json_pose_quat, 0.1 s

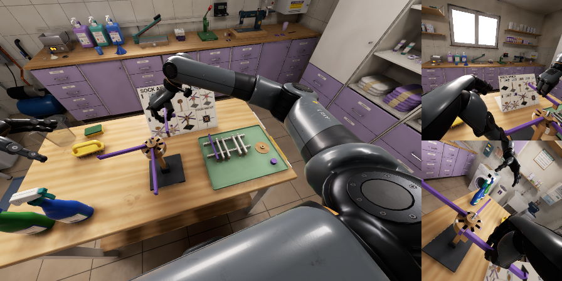R 608 -4 293, 3 -1 -100, 7 100 -1, 5, tips 16 35 123, 24 57 125, 6 57 125, -14 42 56. L 539 333 378, 7 -69 -72, -99 7 -15, 96, tips 17 13 122, 29 -106 123, 6 -107 125, -18 -107 121. Base. Head -20 52. Camera 121 -25 716, 58 -21 -78, -34 -94 0
{"right": {"position": [0.608, -0.004, 0.293], "rotation": [0.014, 0.033, 0.999, -0.006], "gripper": 0.005, "thumb": [0.016, 0.035, 0.123], "index": [0.024, 0.057, 0.125], "middle": [0.006, 0.057, 0.125], "ring": [-0.014, 0.042, 0.056]}, "left": {"position": [0.539, 0.333, 0.378], "rotation": [0.220, 0.611, -0.697, 0.304], "gripper": 0.096, "thumb": [0.017, 0.013, 0.122], "index": [0.029, -0.106, 0.123], "middle": [0.006, -0.107, 0.125], "ring": [-0.018, -0.107, 0.121]}, "base": [0.000, 0.000, 0.000], "head": [-0.350, 0.900]}

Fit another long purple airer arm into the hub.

{"right": {"position": [0.619, 0.036, 0.317], "rotation": [0.017, 0.032, 0.999, -0.007], "gripper": 0.000, "thumb": [0.018, 0.051, 0.118], "index": [0.023, 0.048, 0.121], "middle": [0.006, 0.048, 0.121], "ring": [-0.013, 0.042, 0.056]}}
